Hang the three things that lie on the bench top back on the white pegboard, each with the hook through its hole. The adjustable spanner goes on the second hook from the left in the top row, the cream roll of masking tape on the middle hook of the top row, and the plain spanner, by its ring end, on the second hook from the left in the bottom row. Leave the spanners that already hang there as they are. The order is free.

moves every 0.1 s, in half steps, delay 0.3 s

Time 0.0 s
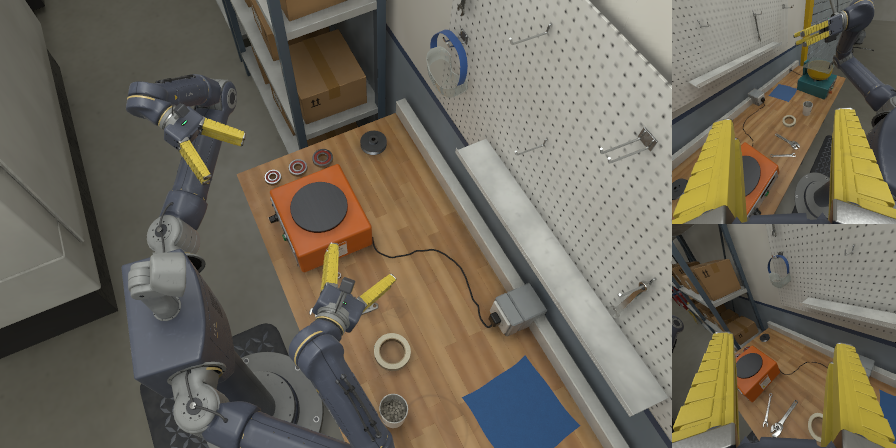C561 R495777377538527588585526455110e500824273 L416773447577537448447492416110e391813533

hold
R505512489494502498500
R511530474486506495497
R519550452477508491500
R527564434471510489500
R531572421468510490496
R527576416469508493491
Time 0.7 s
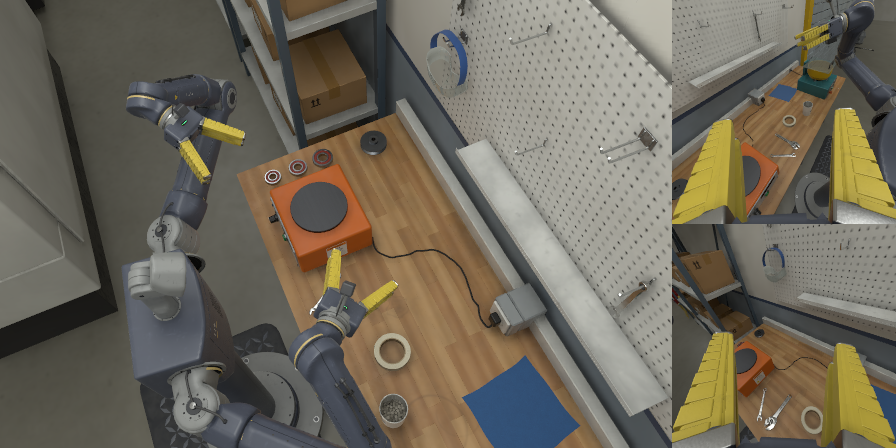C561 R496781373541532585585521451109e499824270 L416773447577537448447492416110e391813533

R527574414472506495500
R523572411476502496496
R519572411480500498500
R514570410483498500495
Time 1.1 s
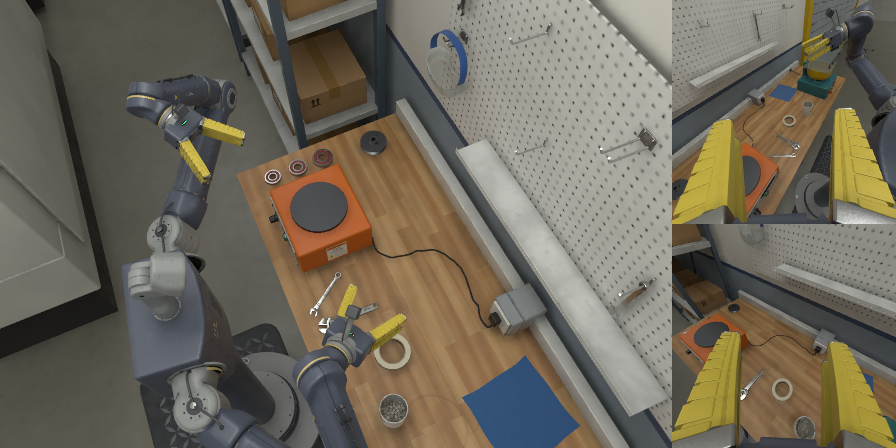C561 R502797357549546574582503443099e490826253 L416773447577537448447492416110e391813533

R512570410489496502500
R509570411495494504492
R508576415501490508500e370518406
R511580425509486511492e351488410
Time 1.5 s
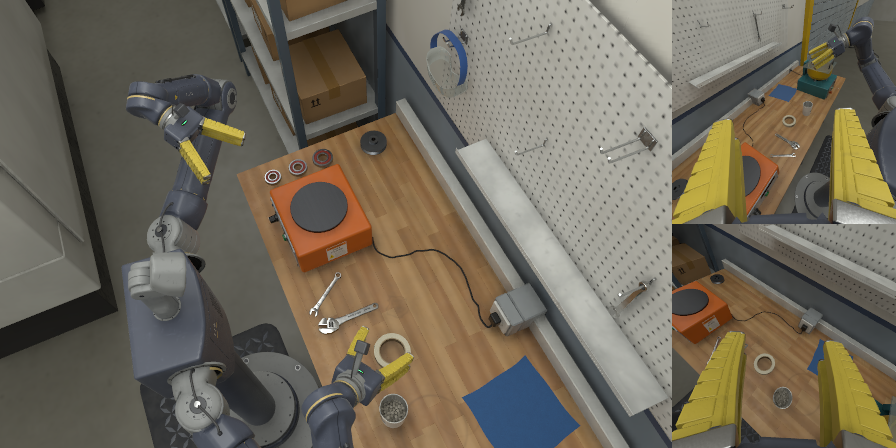C561 R506812338549555567583494444091e475834234 L416773447577537448447492416110e391813533

R518578447521484512500e366472430
R525572471530486514494
R532570493534490511500
R535570505536492511493
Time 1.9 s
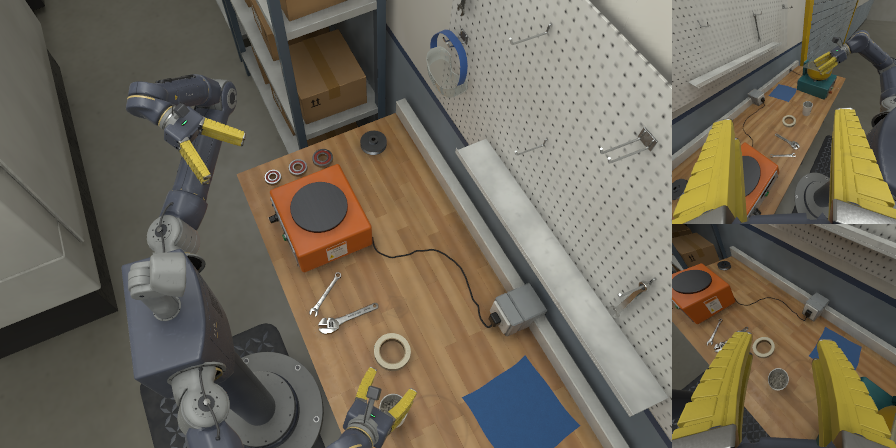C561 R508828321540555573587502451078e448837214 L416773446577537448447492416110e391814533

R536572515538496509500
R539574525538500509492
R540576538538506509500
R543580547535512510491
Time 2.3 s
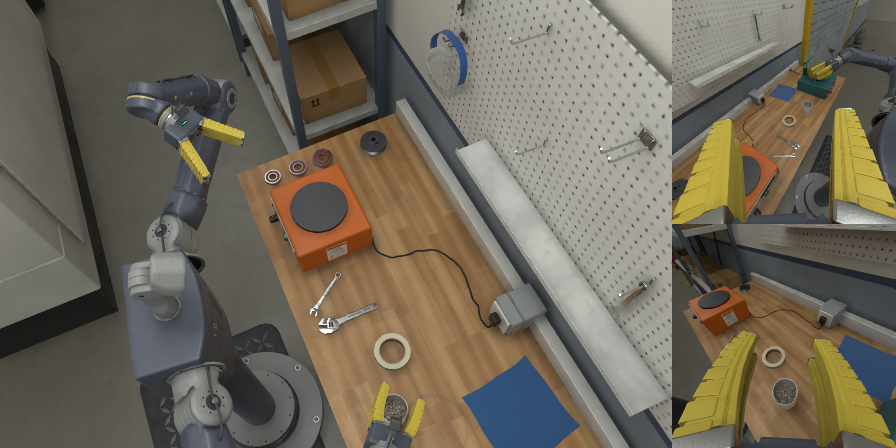C561 R515844320530537588590520461067e435834209 L416773446577537448447492416110e391813533

R542582559531518512500
R539580566525522513491
R533576572517524514500
R527570573507522517500
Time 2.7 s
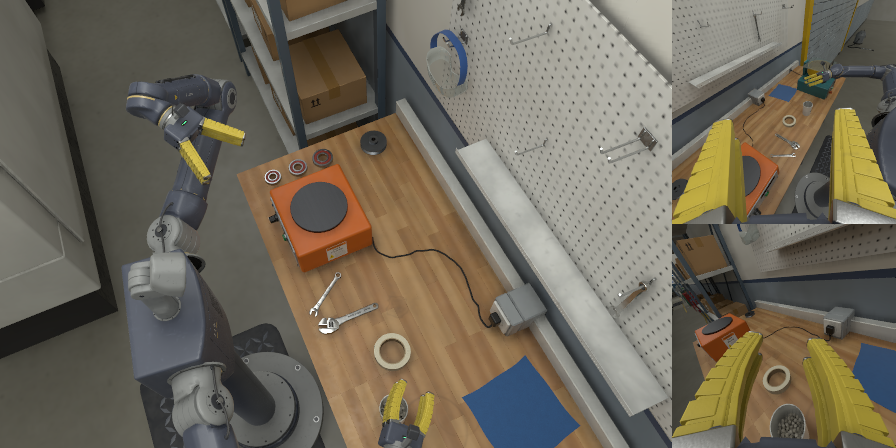C561 R524861328533516593586536464054e442844212 L416773447577537448447492416110e391813533

R518560564500518517500
R507546546496512517500
R496538529492510514500e539464518
R493536520490510515500
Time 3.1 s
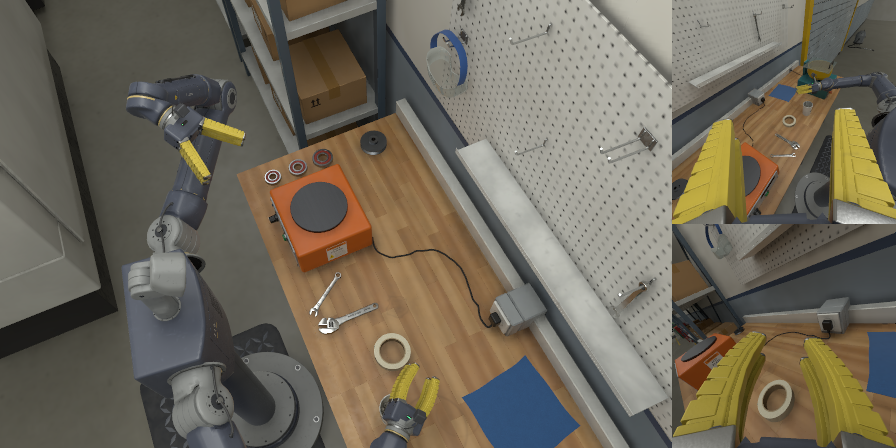C561 R531877343546511588574550455047e452860220 L416773447577537448447492416110e391813533

R492540521488510516500
R491546530485512518500e545468529
R486552534478516521500e556468539
R481548531471518521500e558462546
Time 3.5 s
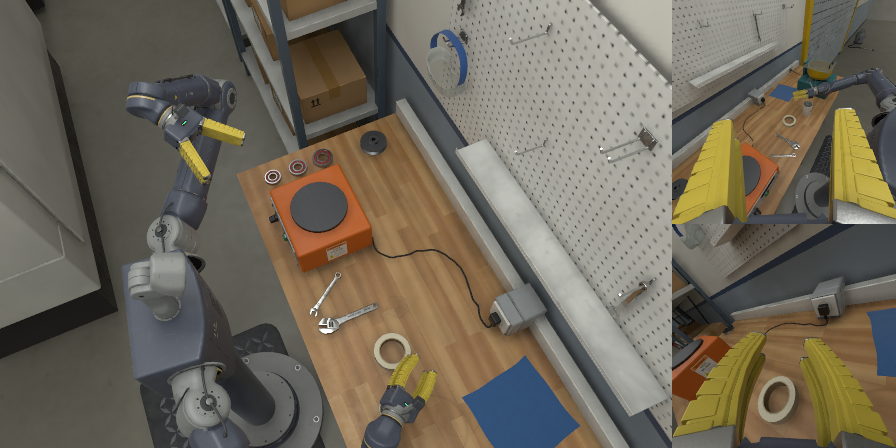C561 R531886349551521583565555447047e462854224 L416773447577537448447492416110e391813533

R480540525469518520500e559460549
R479534519469516520500
R480530518467516519500
R478526514467514519500
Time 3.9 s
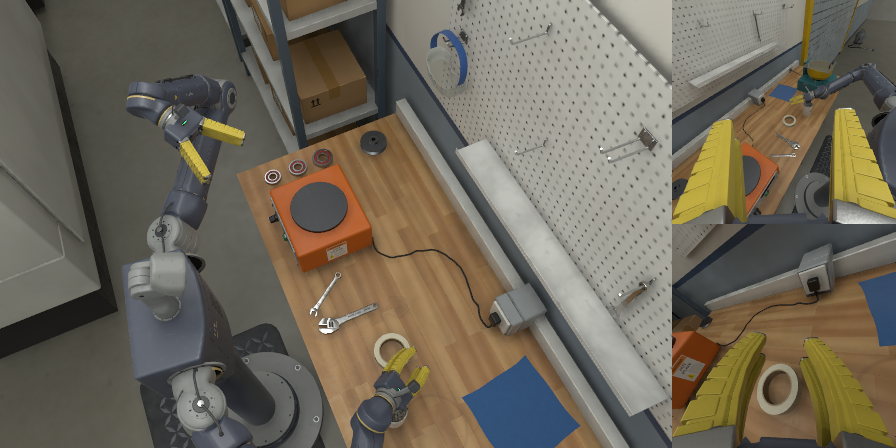C561 R527896355556541572550552431047e472847232 L416773447577537448447492416110e391813533

R478524511467514519500
R477522508466514517500
R477520508465514515500
R477518506465514515500
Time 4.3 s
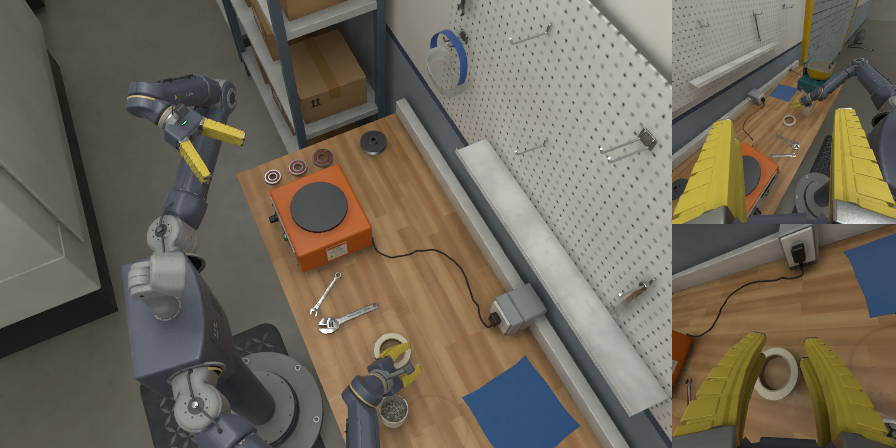C561 R523902359556563554535541416047e484839243 L416773447577537448447492416110e391813533

R475518504465514515500
R472518505465516515500
R475522504469516513500
R484538506474512509500
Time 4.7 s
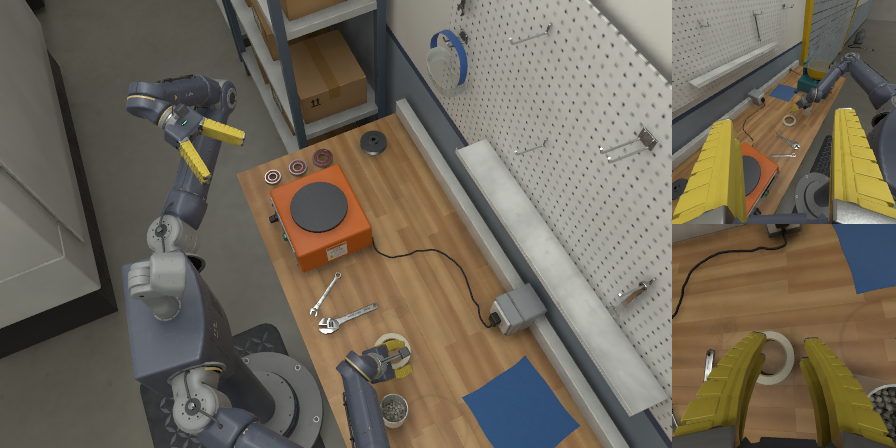C561 R518906360552580531523521405047e494831259 L416773446577537448447492416110e391813533

R492554504481508506500
R500554503
R504544501498502503500
R504526501
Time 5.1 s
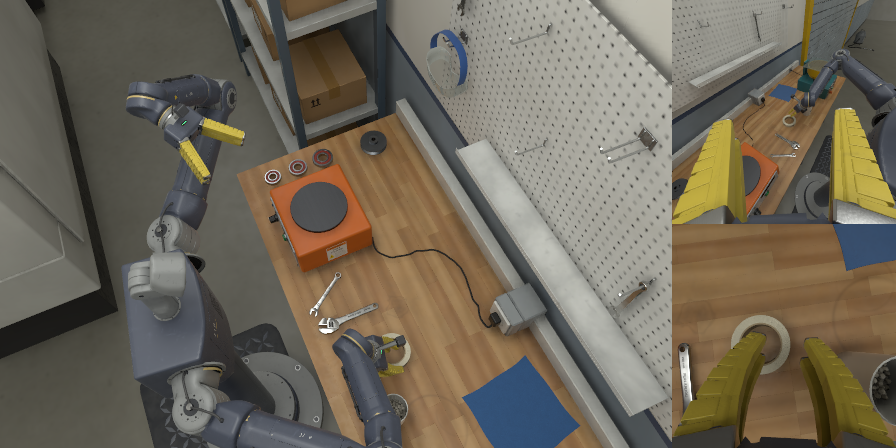C561 R513913360548587508513502401047e502824277 L416773446577537448447492416110e391813533

hold
R502502501
hold
hold
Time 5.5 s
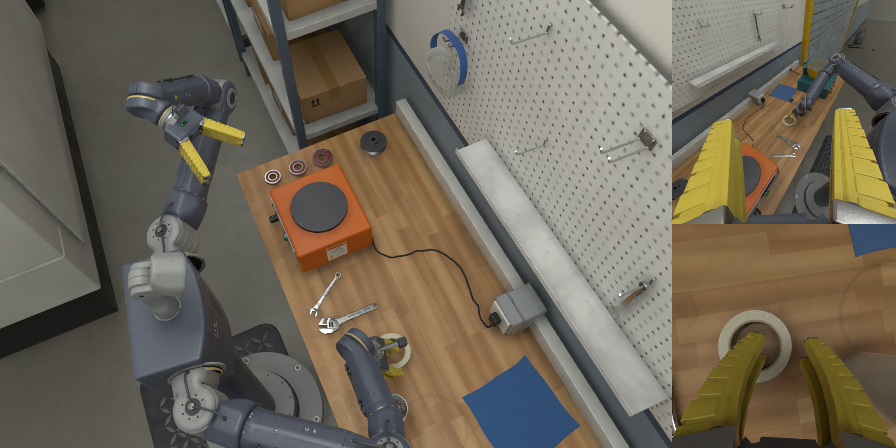C561 R514921361546589505512500401047e504829282 L416773447577537448447492416110e391813533

hold
R499516502
R499532502
R498538499
R498532499
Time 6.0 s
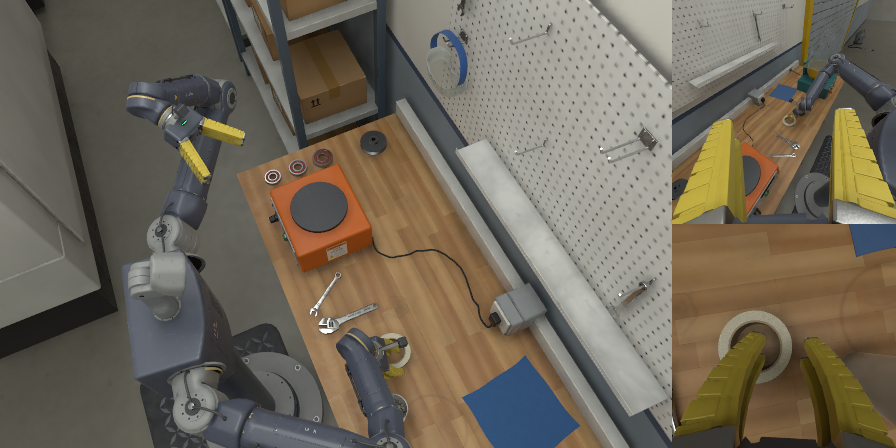C561 R514921361546589506512500401047e504830282 L416773447577537448447492416110e391813533

R500528500
R500522500
R500514500
hold
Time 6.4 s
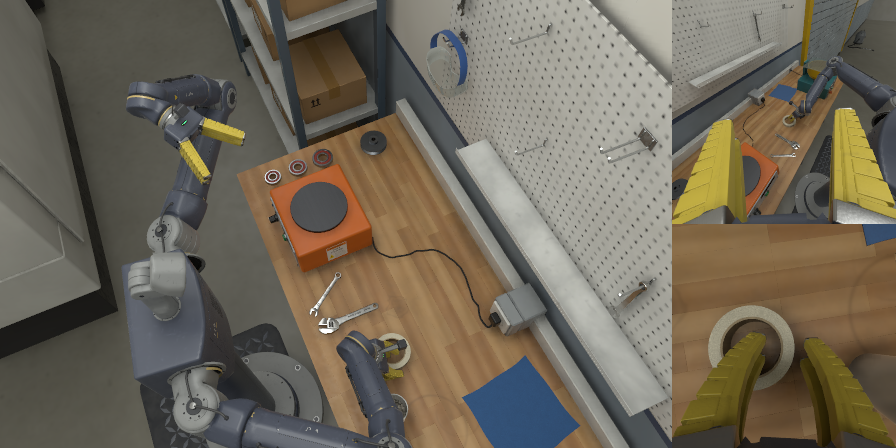C561 R514927361546589506512500401047e504835283 L416773446577537448447492416110e391813533

R500502500
hold
hold
R500502500500500500490
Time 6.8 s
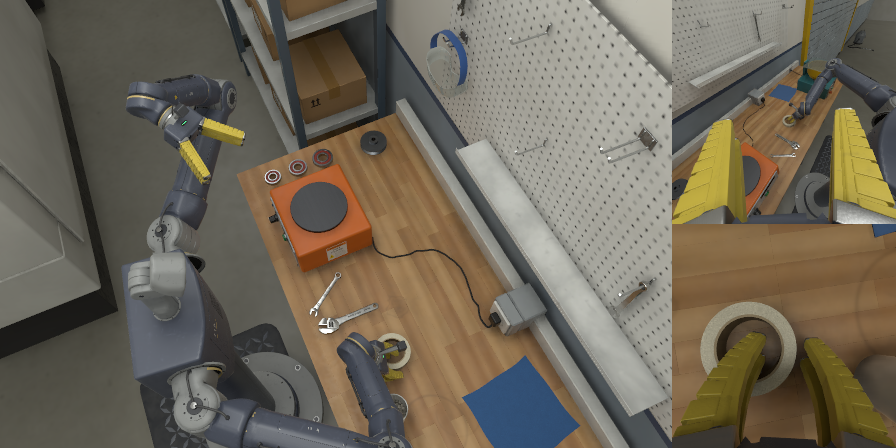C561 R514930361546588506512500401047e504838283 L416773447577537448447492416110e391813533

R500502500500500500490
R500502500500500500490
hold
R500502500500500500460
R500502500500500500490
R500502500500500500467
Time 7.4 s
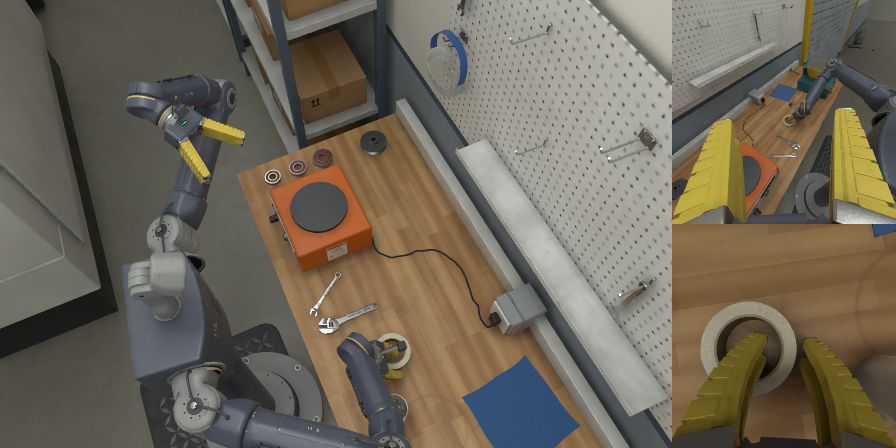C561 R514930361546589506512500401040e505838283 L416773447577537448447492416110e391813533

hold
hold
hold
R500500500
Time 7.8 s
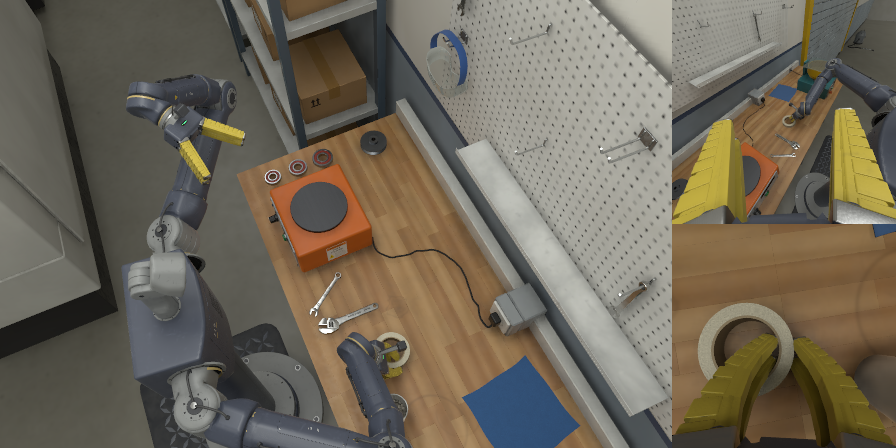C561 R514930361546589506512500401019e505838283 L416773447577537448447492416110e391813533

hold
hold
hold
hold
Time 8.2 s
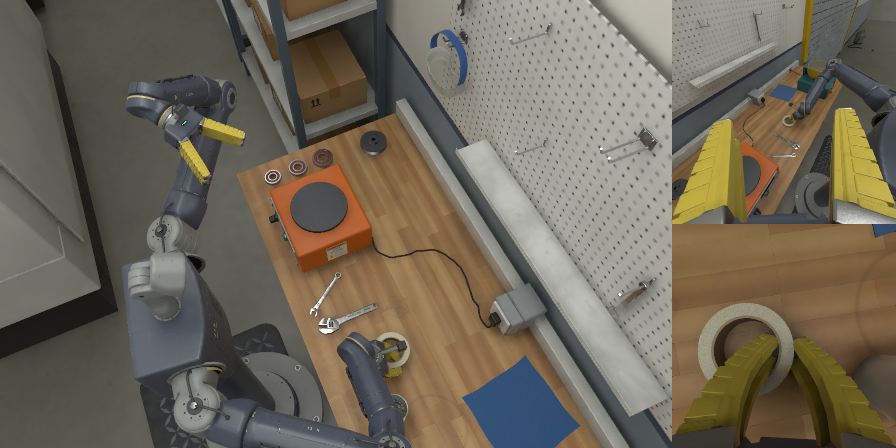C561 R514930361546589506512500401017e505838284 L416773447577537448447492416110e391813533

R503472500
R507442500
R515412503501500498500
R519396504503502495500
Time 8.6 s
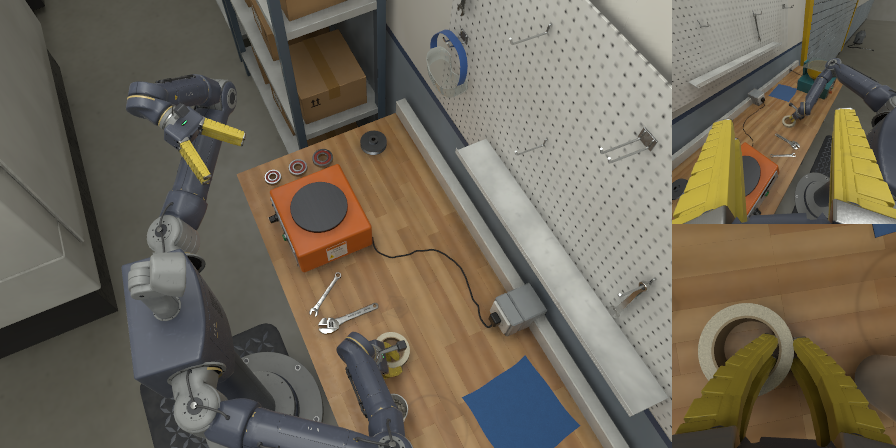C561 R514930361546589505512500401016e505838284 L416773447577537448447492416110e391813533

R527388504506502492500
R533388506509504487500
R539392508511504481500
R541394507513504478500
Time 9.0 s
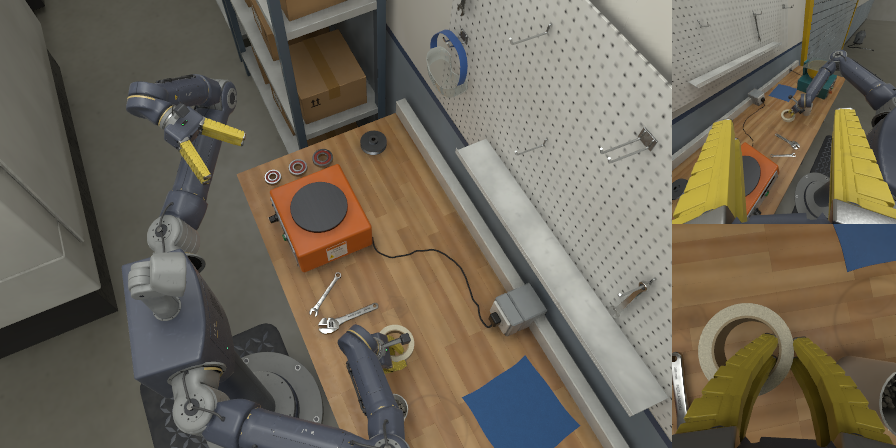C561 R517911361548587507511501401016e503825281 L416773447577537448447492416110e391813533

R543394508513504478500
R543394508513504478500
R543392508513504478500
R541392507515506479500
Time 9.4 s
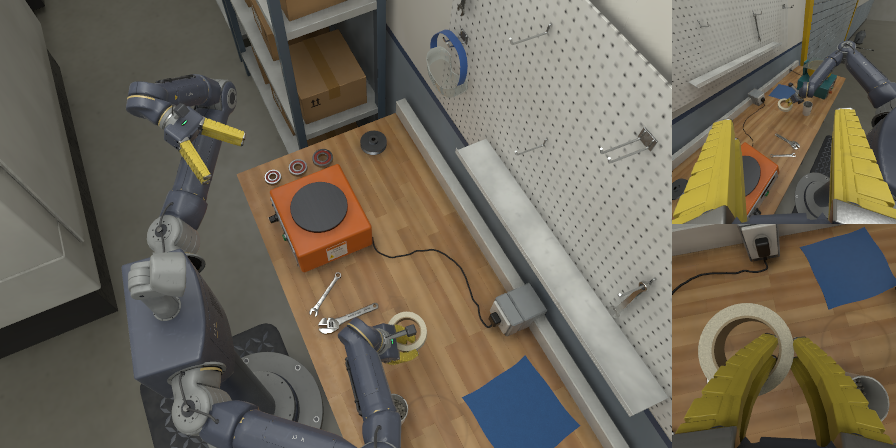C561 R525888363560579512509509401016e499812276 L416773447577537448447492416110e391813533

R543392506516506477500
R541394507514504476500
R541394507514504476500
R541394507513504478500
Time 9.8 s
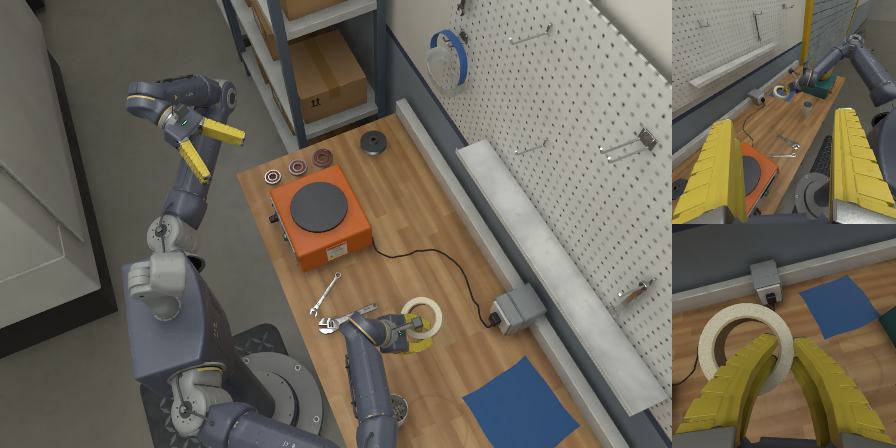C561 R534865364572567517508517402016e495804271 L416773447577537448447492416110e391813533

R541392507513504478500
R541392507514504476500
R541392507514504476500e488476499
R543392506513504478500
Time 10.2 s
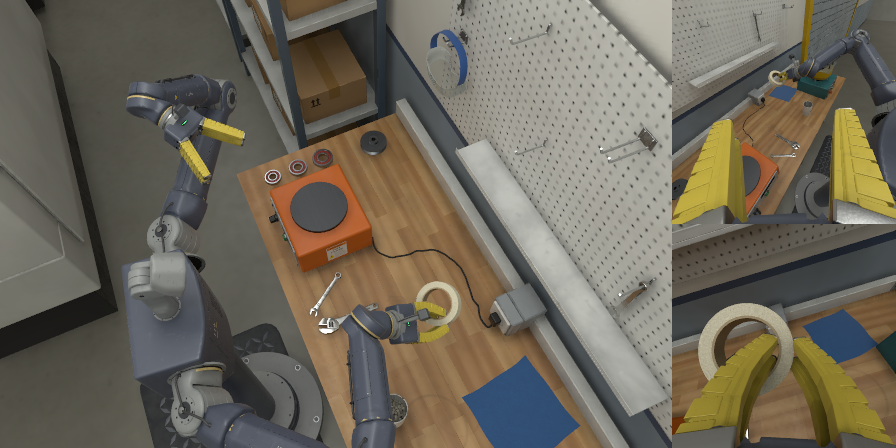C561 R543842366583552521508526404016e492798268 L416773447577537448447492416110e391813533

R541394507513504478500
R541394507516504477500
R541394507516504477500
R540392506514504476500
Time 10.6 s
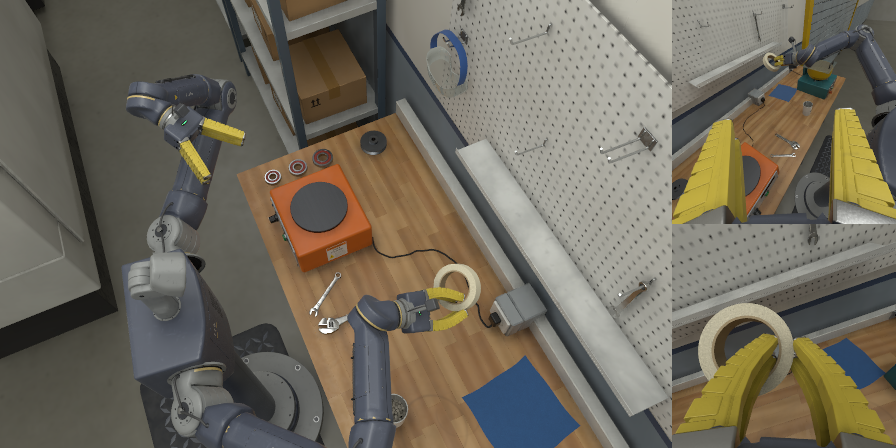C561 R552819367590536523510533406016e490793268 L416773447577537448447492416110e391813533

R539392508514504476500e497480518
R540392506514506476500
R540392506513506478500
R541394507513504478500
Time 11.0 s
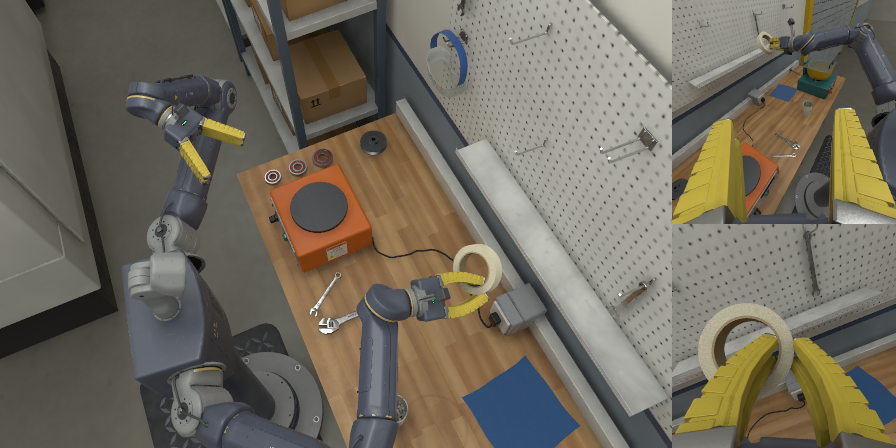C561 R561796369596518523513541410016e489790270 L416773447577537448447492416110e391813533

R540392506514504476500
R540392506514504476500e504486532
R540392506514504476500e504482537
R539392508514504476500e504484539
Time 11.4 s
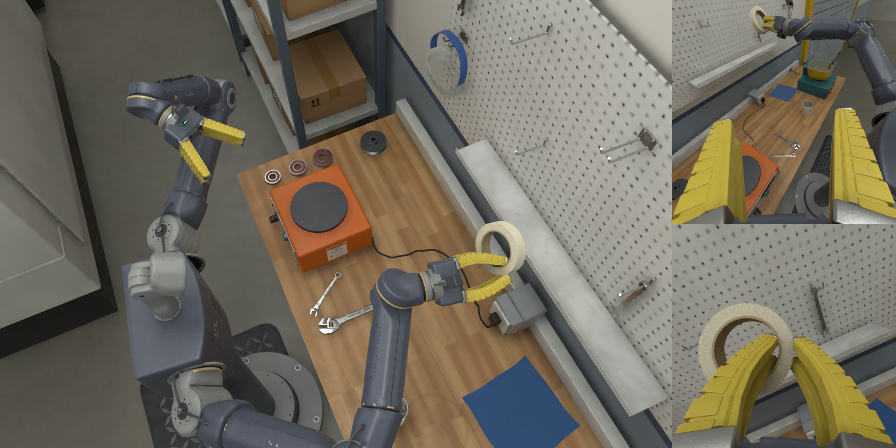C561 R570773370598501520517548414016e489786275 L416773447577537448447492416110e391813533

R540392506514504476500e505486545
R540394506514504476500e506484551
R537394506513504478500
R535398505513504478500
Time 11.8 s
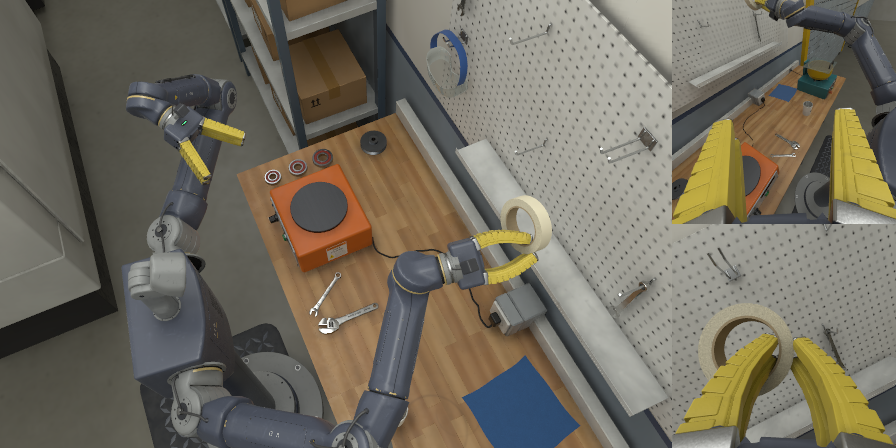C561 R579750371597482516523553418016e490783283 L416773446577537448447492416110e391813533

R528420505510504482500
R519448504508502489500
R509472501505500493500
R504490501502500497500
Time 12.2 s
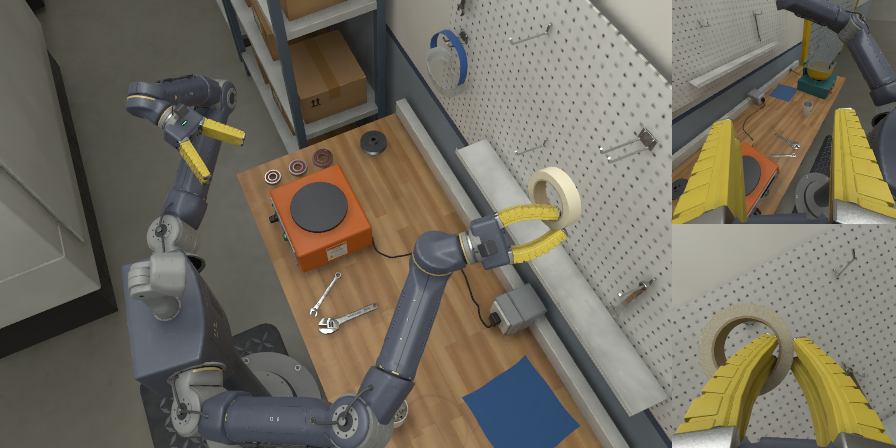C561 R587728372594466510529557423016e491779295 L416773447577537448447492415110e391813533

R503498500
hold
hold
R516490509497500498500
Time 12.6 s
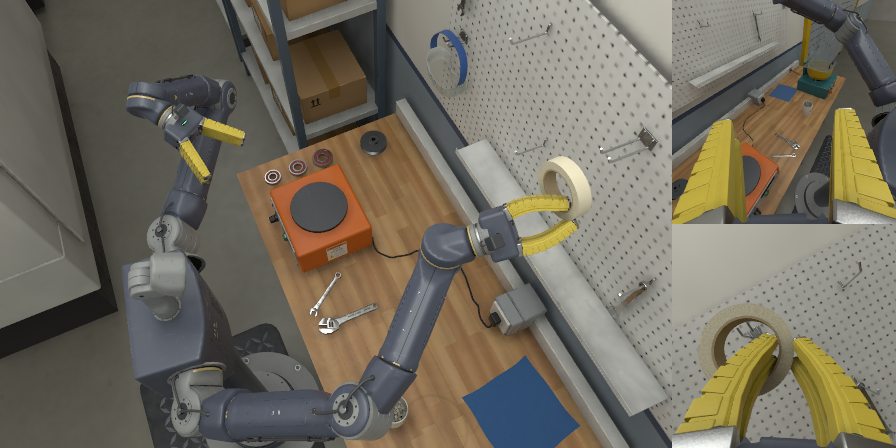C561 R589723373592462509531557424016e492778300 L416773447577537448447492416110e391813533

R532478520492500497500
R544476528491500496500
R542476527491500496500
R538484522
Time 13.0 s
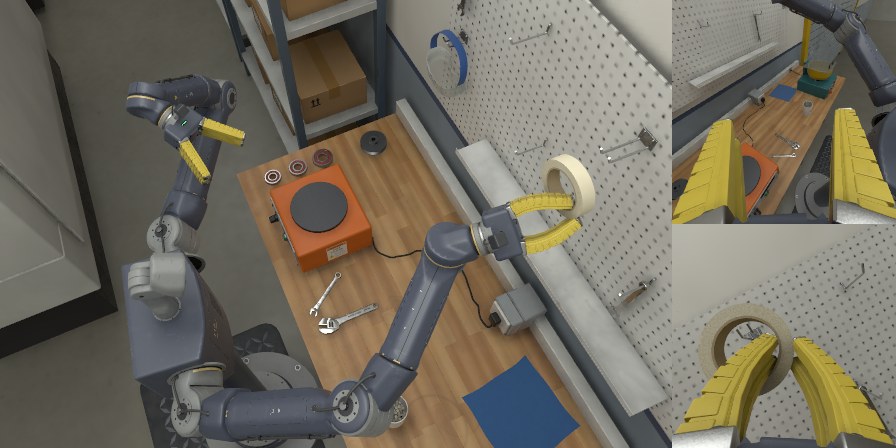C561 R592721374592461509531556423016e492778302 L416773446577537448447492416110e391813533

R532488517497500498500
R527494514
R526498511498500499500
R528500512
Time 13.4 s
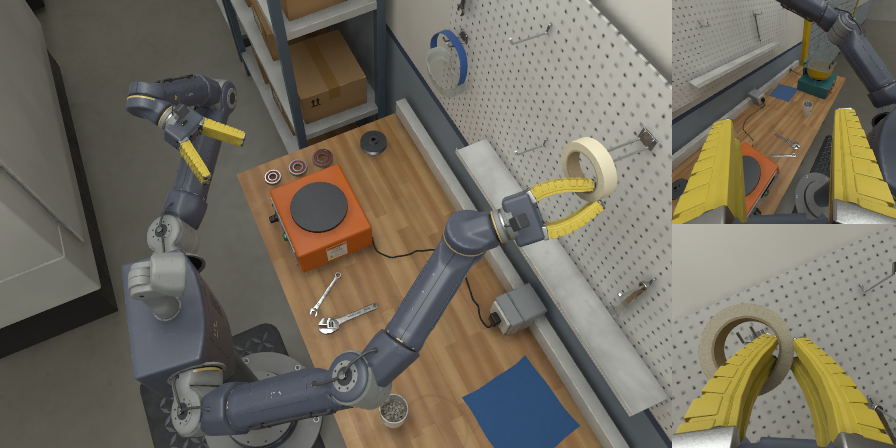C561 R600717379591460512533551420016e492777315 L416773447577537448447492416110e391813533

R528502512
R524508512
R519512508
R514516505
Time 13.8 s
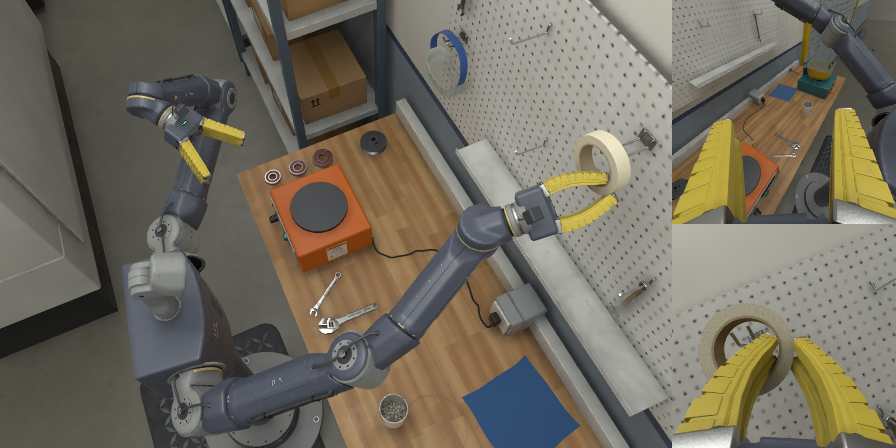C561 R606716382591459512533550420016e492778325 L416773447577537448447492416110e391813533

R512518504
R510518502
R509514504
R509510504
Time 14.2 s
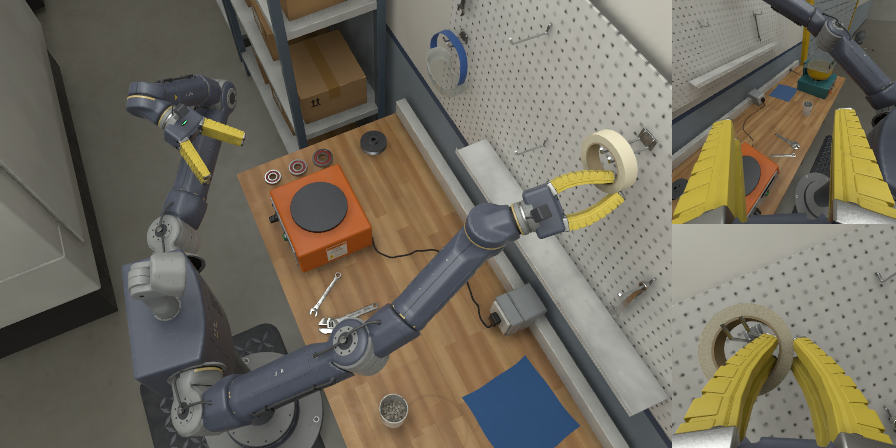C561 R610719383591459512533550420016e492780332 L416773447577537448447492416110e391813533

R508510506
R505506503
hold
hold
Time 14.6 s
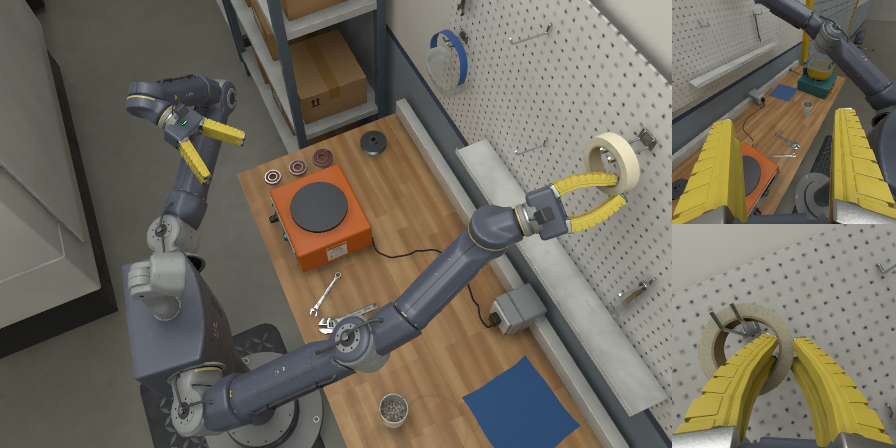C561 R612722384591459512533550420016e493782334 L416773447577537448447492416110e391813533

R503502500500500500524
hold
hold
hold
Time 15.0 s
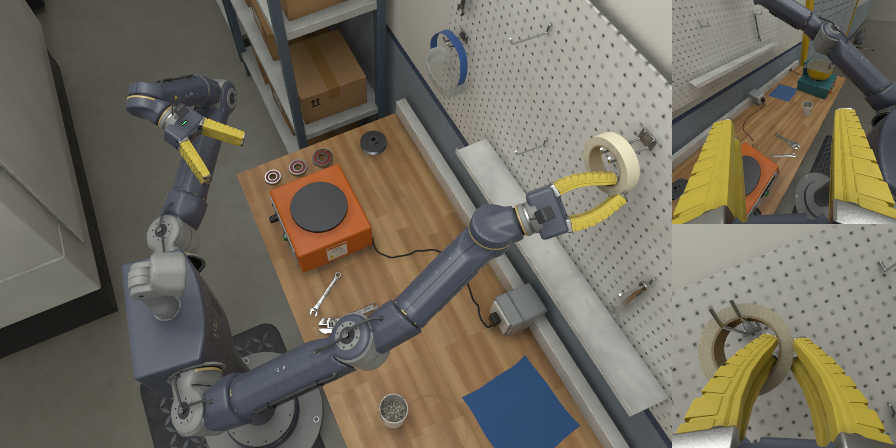C561 R612722385591459512533550420016e493783336 L416773447577537448447492416110e391813533

R501502498
hold
hold
R500500500
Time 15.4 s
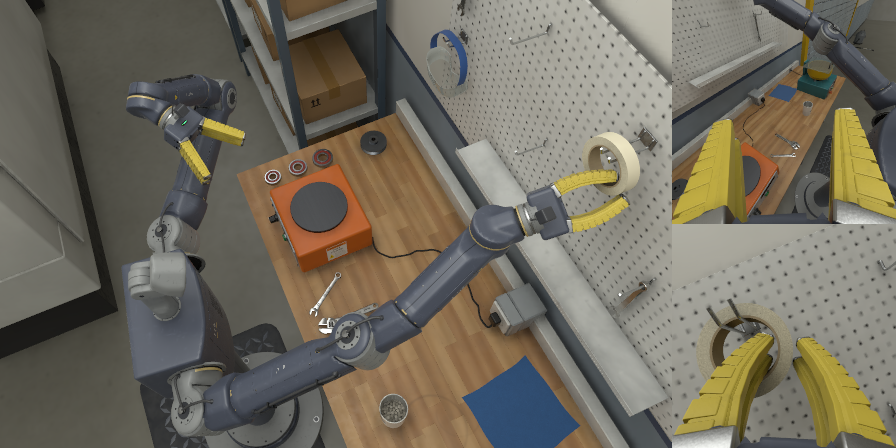C561 R613723384591459512533550420034e493783336 L416773447577537448447492416110e391813533

R498502499
R482506495
R462510491e505484416
R454512482
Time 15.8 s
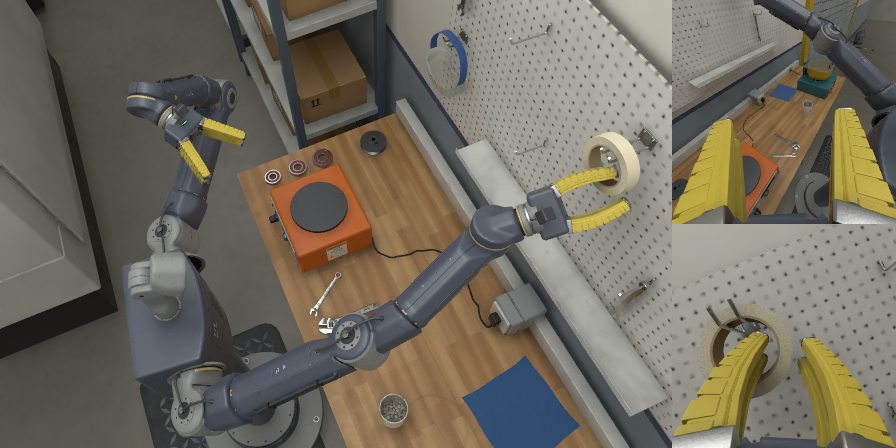C561 R612723384591459512533550420041e493783336 L416773447577537448447492416110e391813533

R452514478
R446522462
R439528445500500500520
R431534432
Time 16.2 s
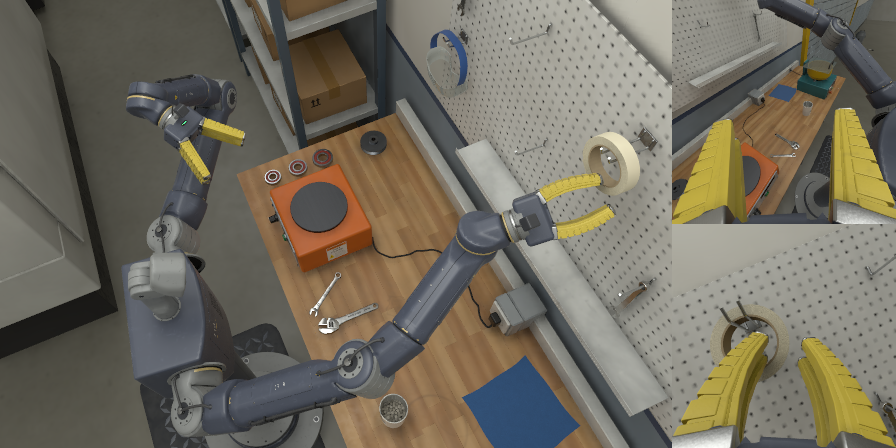C561 R605725382590459512533550420041e494781321 L416773447577537448447492416110e391813533

R428538432499500502540
R429540431500500500540e483518388
R432540433500500500540e480518400
R446534448500500500540
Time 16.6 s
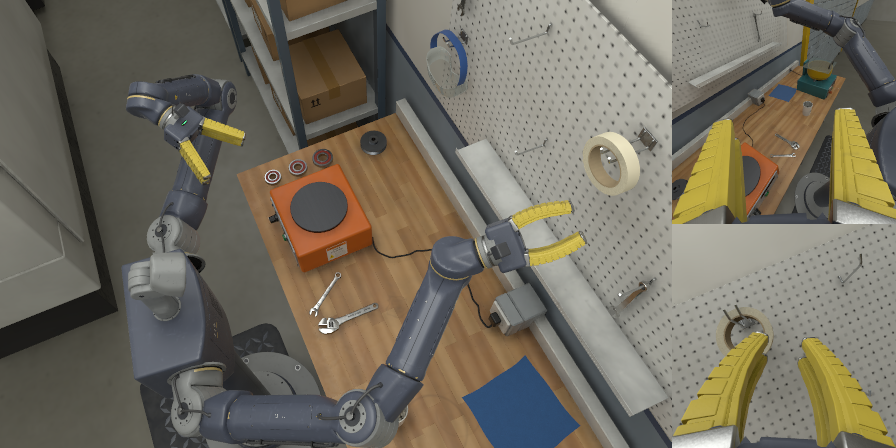C561 R591732370591459512533550420041e494783298 L416773447577537448447492416110e391814533

R462522464500500500539
R483512483
R495504494
hold
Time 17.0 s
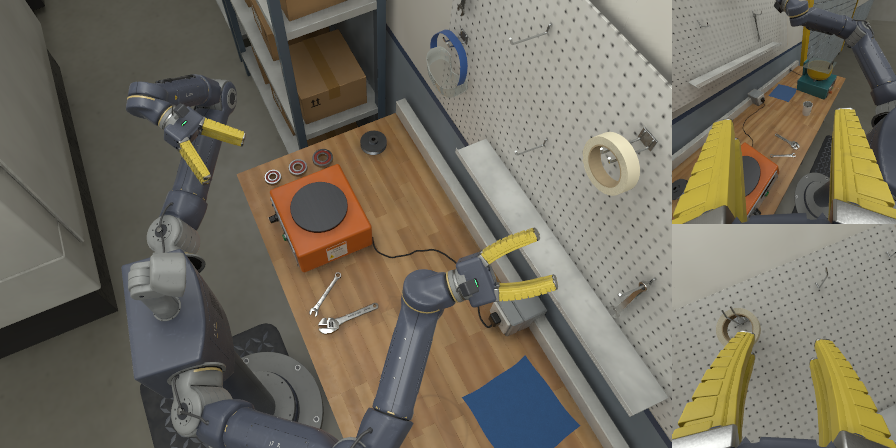C561 R578739358591459512533550420080e490787277 L416773446577537448447492416110e391813533

hold
hold
hold
L501500506505504506500
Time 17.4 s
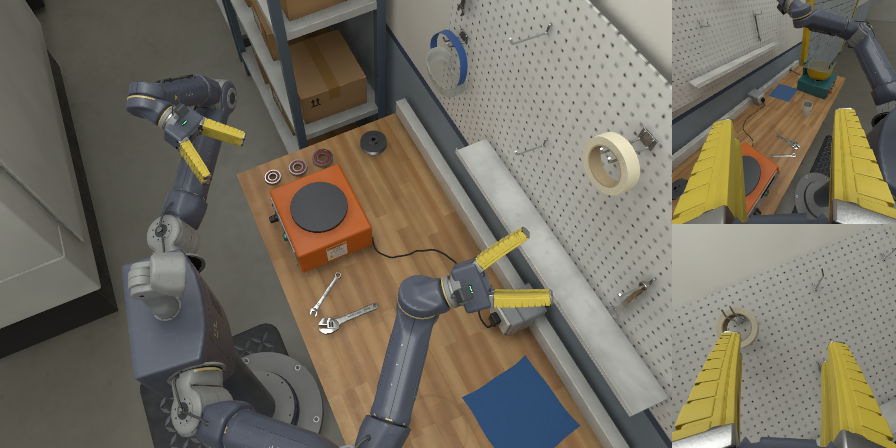C561 R576740356591459512533550420099e490788273 L416773447577537448447492416110e391813533

L501502513511508515500
L501504520516514523500
L499506526516516526497
L495512531516520526500
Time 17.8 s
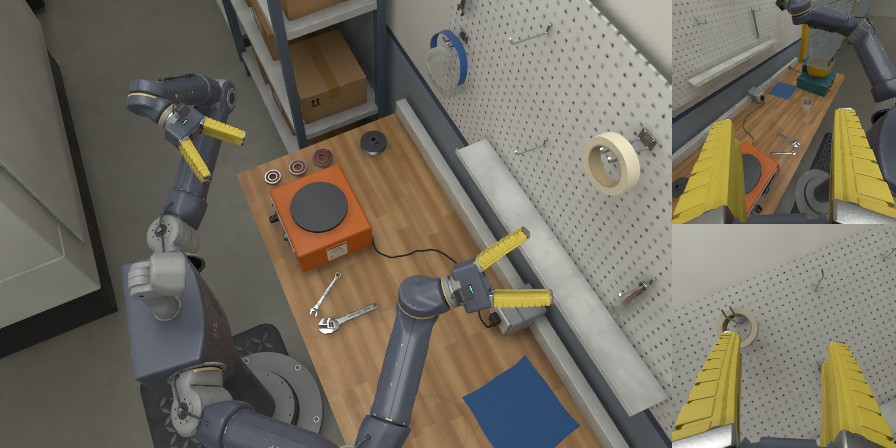C561 R576740356591459512533550420099e490788273 L416773447575541448446493416110e391813533

L494516533515522528494
L491520533509524529500
L487524532505524528491
L482524529502526526500
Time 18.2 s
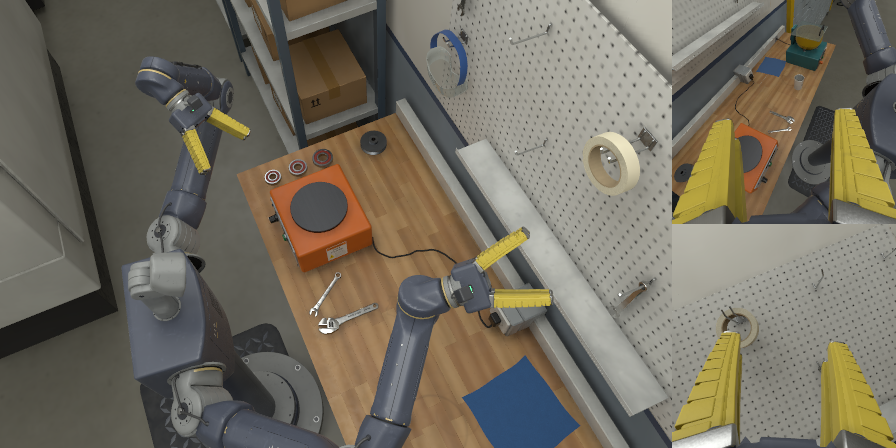C561 R576740356591459512533550420099e490788273 L416775453558559445436491423110e390811533

L481522523499526526497
L482522515496526527500
L481522509492526526497
L479518502487524525500
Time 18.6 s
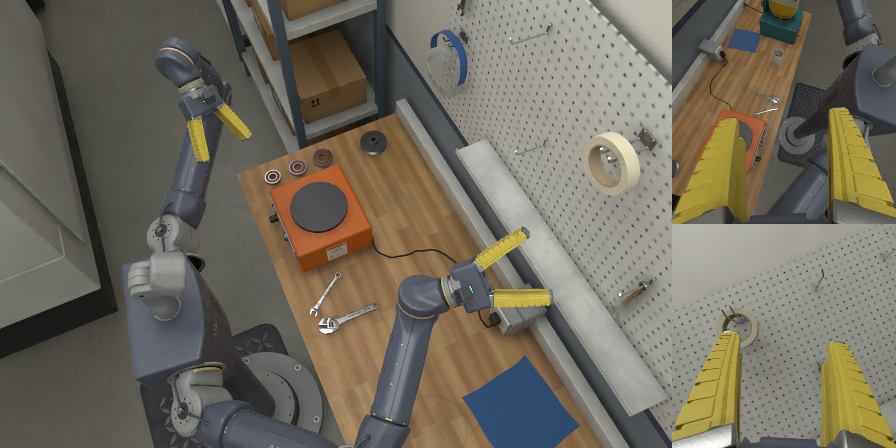C561 R576740356591459512533550420099e490788273 L413780460534570438426479436099e388815534

L481516496484524526497
L484514488483524525500
L488512482480522525496
L492506473478520524500
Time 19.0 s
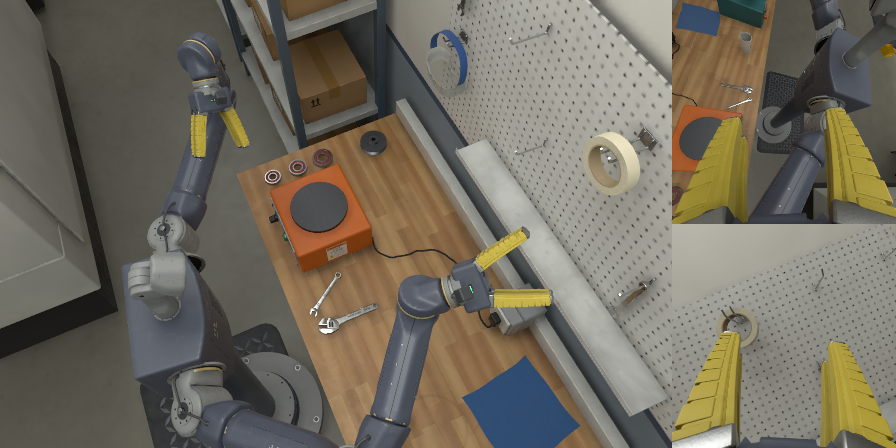C561 R576740356591459512533550420099e490788273 L408784461508569428421461453094e390821535

L496502463475518522496
L502498452472516522500
L506496446469512523495
L515492437469508520500
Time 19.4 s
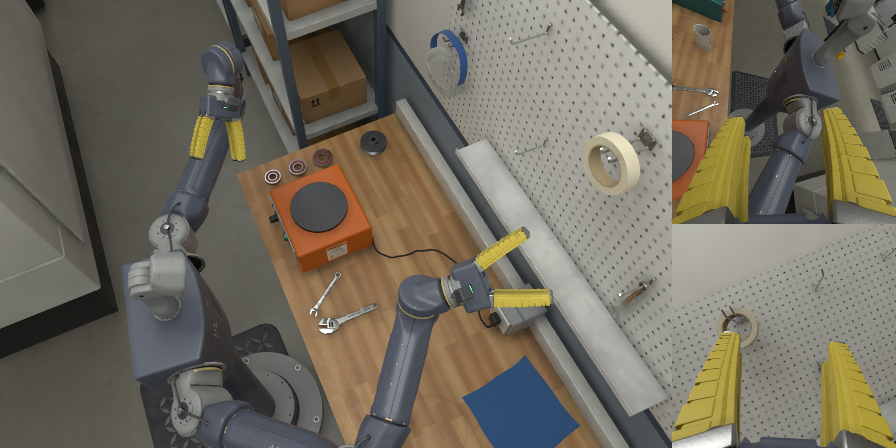C561 R576740356591459512533550420099e490788273 L406786456485557419424441473088e395830534

L523490428466504517495
L533490418466502517500
L541490411466498517495
L550490405464494516500
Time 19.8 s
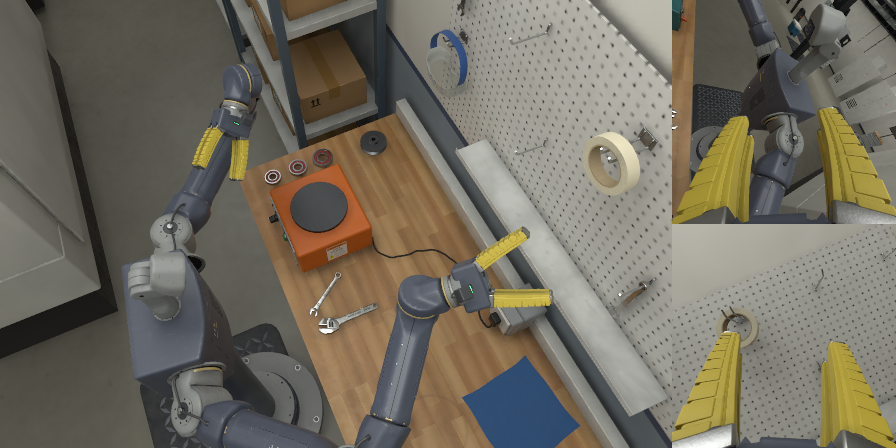C561 R576740356591459512533550420099e490788273 L408785444471535411432427493081e401838533

L555492404465492515495
L561496403469490513500
L565502404470488511494
L568510406471484509500
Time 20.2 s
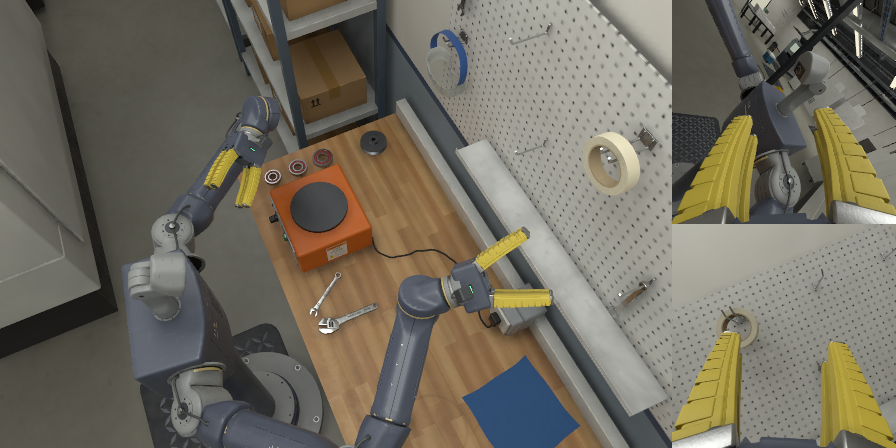C561 R576740356591459512533550420099e490788273 L417783425469508405442419512073e412846528

L570518410474480509495
L572530419479474509500
L576542426480468511494
L580552439484466508500
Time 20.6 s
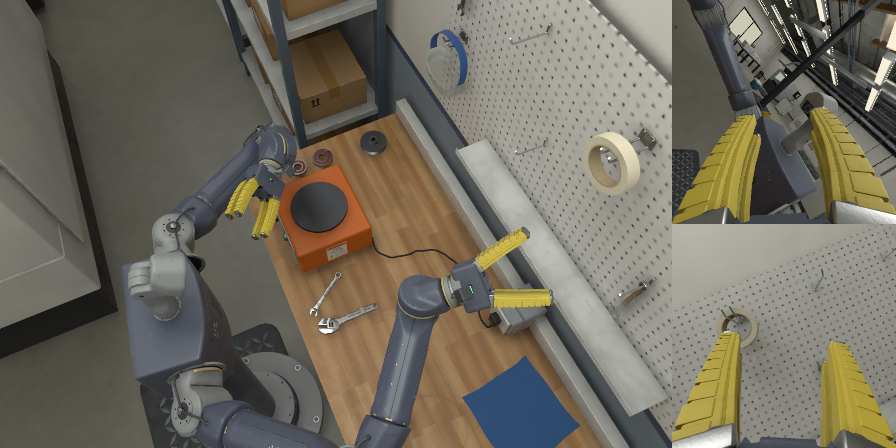C561 R577740356591459512533550420099e490788273 L431783405477486404447419525064e425853520

L581562447490466508494
L580572456494468505500
L577578464498472503494
L571586472502474504500
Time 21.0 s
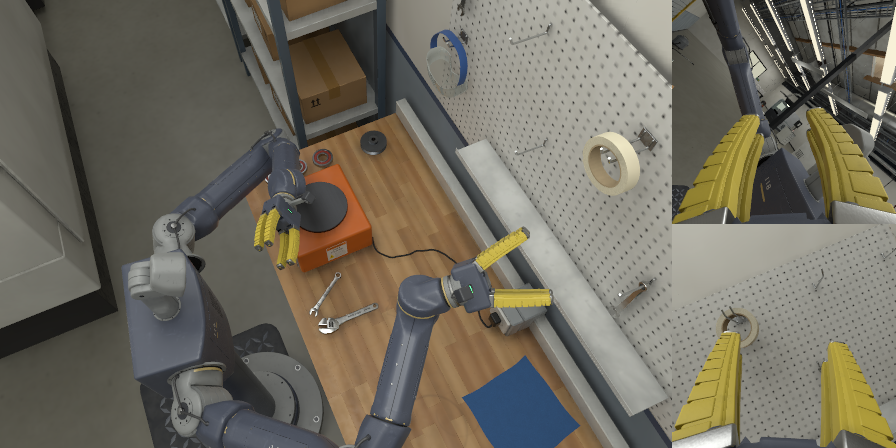C561 R577740356591459512533550420099e490788273 L447792390498472404448418525056e429857516

L565596477507476505494
L559600485509476504500
L556604493513474506496
L554604499514472508500
